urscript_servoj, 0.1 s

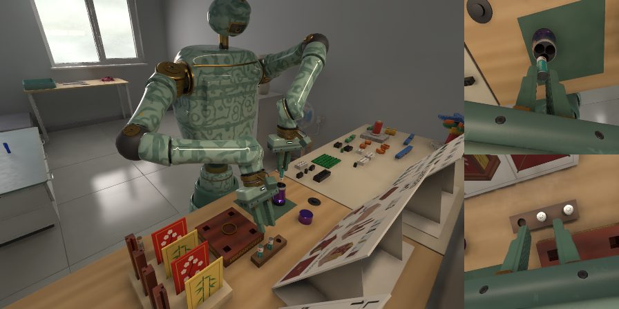R joints 67 48 -75 105 -160 88 36, 544 -237 90, 43 -2 -90, -5 -100 0, 30. L joints 121 -6 -130 91 -75 60 33, 434 -32 148, -1 0 -100, -46 -89 0, 13. Torso joints 320. Base. Camera 824 -609 533, -67 59 -45, 66 76 1
servoj([1.1611, 0.8342, -1.3136, 1.8377, -2.7908, 1.5316, 0.6320]) # right
rq_move(186) # right
servoj([2.1192, -0.1005, -2.2733, 1.5818, -1.3098, 1.0541, 0.5697]) # left
rq_move(226) # left
set_torso([0.320])
set_base([0.000, 0.000, 0.0000])

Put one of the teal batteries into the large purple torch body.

servoj([1.1614, 0.8340, -1.3134, 1.8368, -2.7902, 1.5315, 0.6314]) # right
servoj([2.1149, -0.1002, -2.2738, 1.5662, -1.3067, 1.0620, 0.5525]) # left
rq_move(255) # left
set_base([0.000, 0.000, 0.0001])
